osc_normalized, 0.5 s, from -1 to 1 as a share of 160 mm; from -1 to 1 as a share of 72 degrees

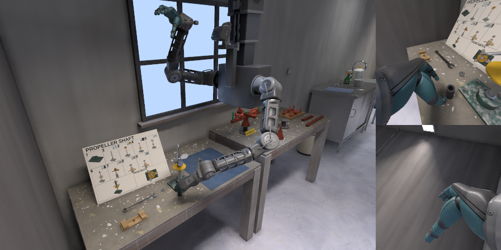R 566 4 936, 70 42 -58, 56 18 81, 96, tips 15 -12 123, 21 106 124, 4 106 125, -13 107 122. L 598 107 74, -9 -49 -87, -98 17 0, 31, tips 15 -15 125, 15 -79 125, 6 -44 74, -10 -41 66. Base. Camera 1126 895 851, -55 -74 -37, -79 61 -3

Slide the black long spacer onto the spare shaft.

[0.000, 0.000, 0.000, 0.000, 0.000, 0.000, -1.00, 0.000, 0.000, 0.000, 0.000, 0.000, 0.000, 0.000, 0.000, 0.000, 0.000, 0.000, 0.000, -0.023, -0.175, -0.132, 0.000, 0.000, 0.000, 0.54, 0.001, -0.035, -0.006, -0.004, 0.044, -0.003, 0.000, 0.000, 0.000, 0.000, 0.000, 0.000, 0.000, 0.000, 0.000]
